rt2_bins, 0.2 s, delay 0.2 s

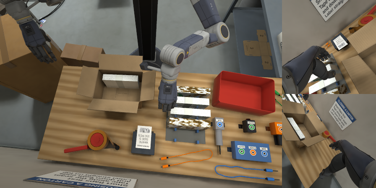R 404 -416 326, 0 0 -100, 90 43 0, 96, tips 15 -12 123, 21 106 124, 4 106 125, -13 107 122, -28 104 102. L 597 111 224, -7 0 -100, -100 4 7, 52, tips 15 -13 124, 21 -80 125, 4 -81 125, -12 -81 121, -28 -83 109. Base. Camera 811 64 926, -32 -7 -94, -6 100 -5

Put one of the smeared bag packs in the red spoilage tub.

0 128 128 128 128 128 128 0 128 128 128 128 128 128 128 128 128 128 128 128 128 128 128 146 160 117 126 124 128 116 128 128 128 128 128 128 128 128 128 128 128 128 128 128 128 128 128 128
